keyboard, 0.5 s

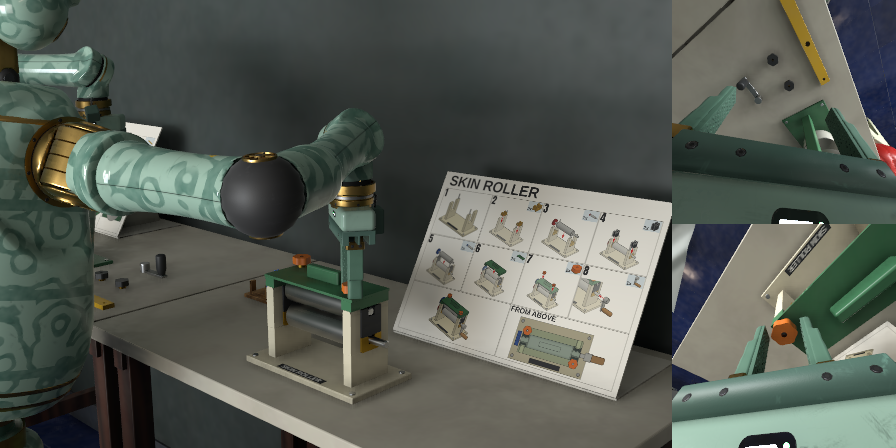R 18 383 1233, 0 100 0, -17 0 98, 39. L -478 314 1767, 1 100 -1, -100 1 1, 110. Base. Camera 547, 0 23 97, 100 1 0

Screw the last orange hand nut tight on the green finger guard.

R> a1 s1 x39
